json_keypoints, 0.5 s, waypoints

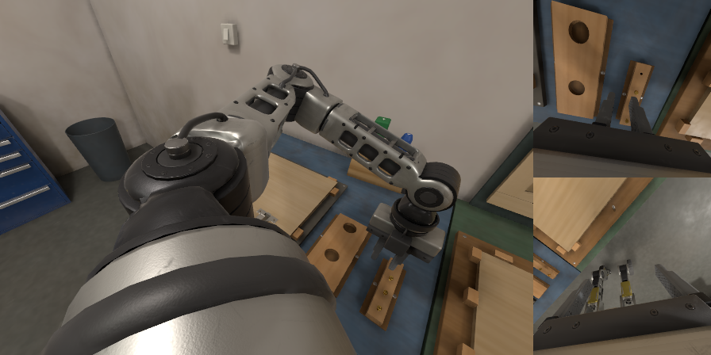R 369 -162 1049, 0 0 -100, 0 -100 0, 110. L 387 240 878, -1 0 -100, 53 -85 -1, 26. Base. Head 72 39. Camera 67 81 1305, 24 74 -63, 95 -31 0
{"right": {"points": [369.5, -161.7, 1169.0, 369.5, -96.8, 1048.9, 369.5, -226.8, 1049.0]}, "left": {"points": [387.4, 239.6, 997.8, 398.8, 220.6, 877.7, 374.4, 259.5, 878.0]}, "base": [0.0, 0.0, 0.000], "head": [1.258, 0.680]}

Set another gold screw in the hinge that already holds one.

{"right": {"points": [369.5, -161.7, 1169.2, 369.5, -96.7, 1049.2, 369.4, -226.7, 1049.2]}, "left": {"points": [404.5, 214.8, 979.9, 416.3, 195.3, 859.9, 392.0, 234.3, 859.9]}, "head": [1.256, 0.680]}
